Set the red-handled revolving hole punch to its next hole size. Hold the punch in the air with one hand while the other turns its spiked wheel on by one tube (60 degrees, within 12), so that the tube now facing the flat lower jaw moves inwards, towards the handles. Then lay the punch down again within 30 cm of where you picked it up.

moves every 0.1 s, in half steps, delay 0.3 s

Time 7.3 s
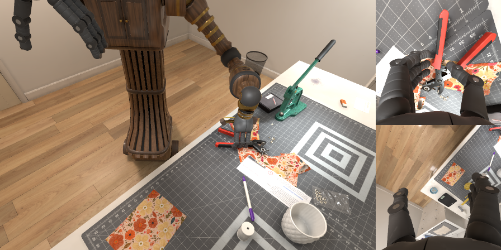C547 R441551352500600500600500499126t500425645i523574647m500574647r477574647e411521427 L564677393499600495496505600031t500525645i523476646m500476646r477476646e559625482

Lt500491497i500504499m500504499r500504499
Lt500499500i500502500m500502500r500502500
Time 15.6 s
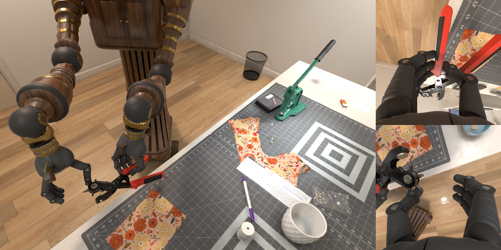C547 R422649322522594474414506450063t500458645i523539646m500539646r477539646e396599422 L459654343479595475584504446010t500515644i523488646m500487647r477486646e479624439

hold
R496498505
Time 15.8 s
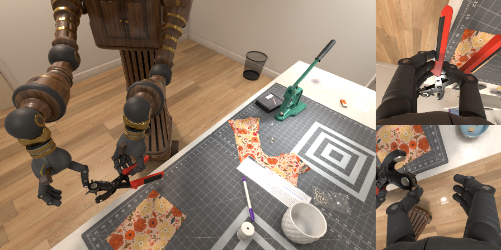C547 R421649321522594474414506450062t500459645i523539646m500539646r477539646e396597421 L459654343479595475584504446010t500515644i523488646m500487647r477486646e479624439

R490494512t500500501
R485486521
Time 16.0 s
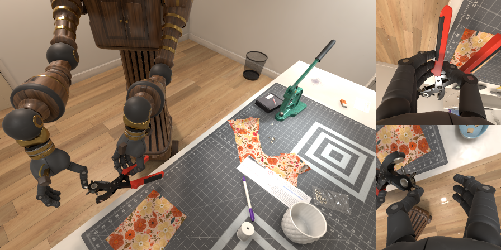C547 R421648320522594474414506450062t500459645i523539646m500539646r477539646e396596420 L459654343479595475584504446010t500515644i523488646m500487647r477486646e479624439

R482472527
R484458528t500500499 L500496500497500500500
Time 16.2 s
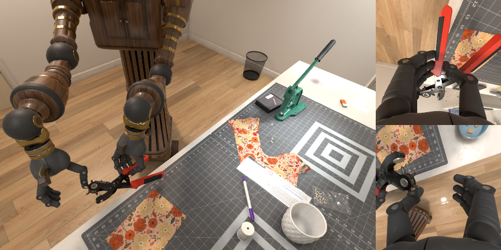C547 R420648321522594474414506450062t500460645i523539646m500539646r477539646e395598421 L459654343479595475584505446010t500515644i523488646m500487647r477486646e479624439

R485448527t500500499
R489452522 L500496503
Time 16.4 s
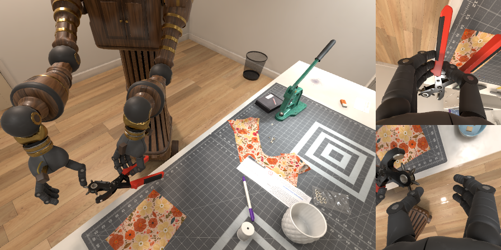C547 R419646323522594474414506450062t500459645i523539646m500539646r477539646e395603424 L459654343479595475584505446010t500515644i523488646m500487647r477486646e479624439

R494464516
R498478509
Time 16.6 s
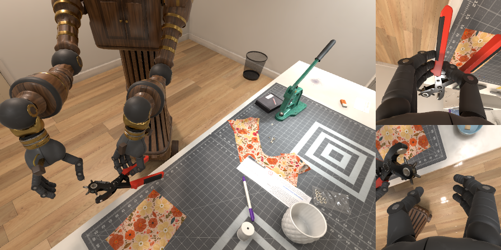C547 R417641326522594473414506450062t500460645i523539646m500539646r477539646e395606425 L459654343479594475584504446010t500515644i523488646m500487647r477486646e479624439

hold
hold
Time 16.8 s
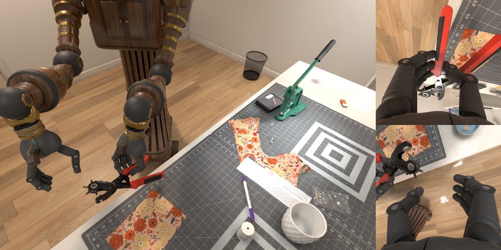C547 R416636328522594473414506450062t500459645i523539646m500539646r477539646e395606426 L459654343479594475584504446010t500515644i523488646m500487647r477486646e479624440

hold
R500498503
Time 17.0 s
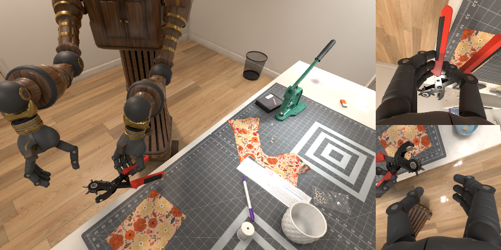C547 R416634329522594473414506450062t500459645i523539646m500539646r477539646e395606425 L459654343479594475584504446010t500515644i523488646m500487647r477486646e479624440

hold
hold
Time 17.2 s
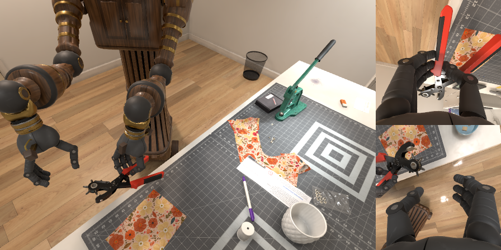C547 R416634329522594474414506450062t500459645i523539646m500539646r477539646e395606425 L459654343479594475584504446010t500515644i523488646m500487647r477486646e479624440

L510496506500494500500
L524496512498486499500
L541496522500474497500
L559496532500464497500
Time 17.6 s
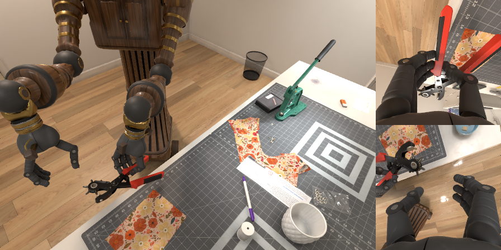C547 R416634329522594474414506450062t500459645i523539646m500539646r477539646e395606426 L459654343479594475584504446010t500515644i523488646m500487647r477486646e479625440

L575494538498456499500
L584494543500450500500
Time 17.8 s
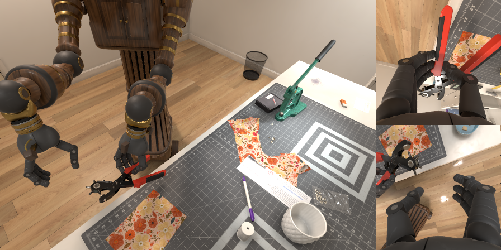C547 R416634329522594474414506450062t500459645i523539646m500539646r477539646e395606426 L463654345482595473588503452010t500515644i523488646m500487647r477486646e480627442

L587494543502448501500
L587494543500448503500
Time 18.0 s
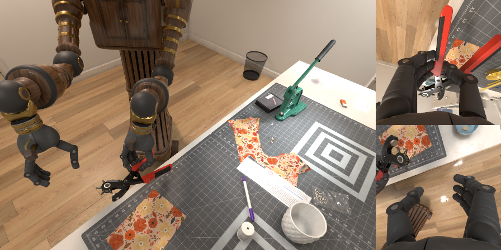C547 R416634329522594474414506450062t500459645i523539646m500539646r477539646e395606425 L470654348487595471594503466010t500515644i523488646m500487647r477486646e483631446

L587494543499448504500
L586494545500448506500
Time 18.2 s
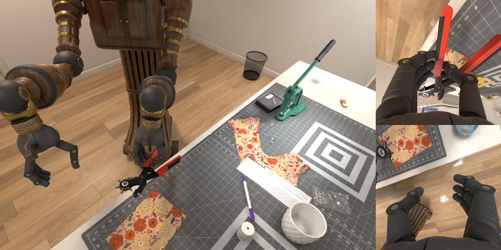C547 R416634329522594474414506450062t500459645i523539646m500539646r477539646e395606425 L480654353492595469599503485010t500515644i523488646m500487647r477486646e487635450

L587494546502450507500
L588494544501450508500
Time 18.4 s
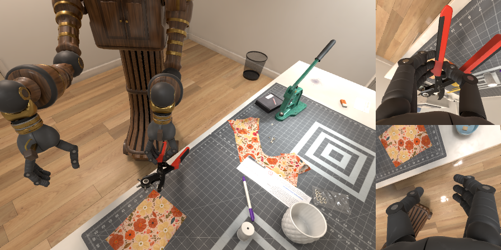C547 R416634329522594474414506450062t500459645i523539646m500539646r477539646e395606425 L490653358497595468600505505010t500515644i523488646m500487647r477486646e494638454

L588496542501448508500t500475487r500518492
L587498543502448510500
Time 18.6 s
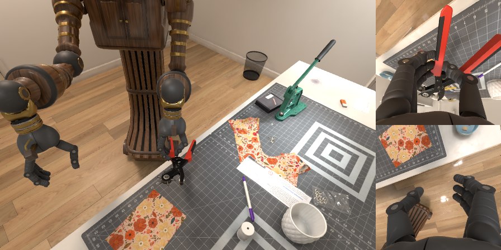C547 R416634329522594474414506450062t500459645i523539646m500539646r477539646e395606425 L499653363501595468597507525010t500515644i523488646m500487647r477486646e502639457

L587500543504450511500
L590502543504450511500
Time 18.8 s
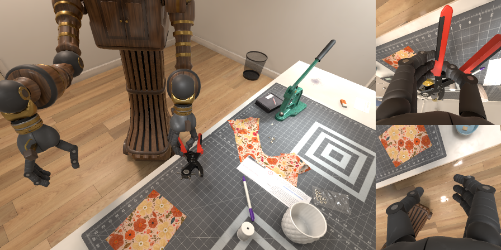C547 R416634329522594474414506450062t500459645i523539646m500539646r477539646e395606426 L509653367504595469590510543010t500515644i523488646m500487647r477486646e512640460

L588506542505450512500
L585508542507448514500
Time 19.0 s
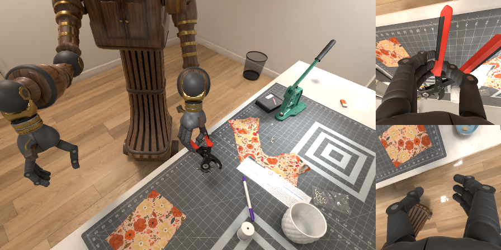C547 R416634329522594474414506450062t500459645i523539646m500539646r477539646e395606426 L519653372506596471579513560010t500515645i523488646m500487647r477486646e523639464

L585512542510448513500
L584518541511450512500
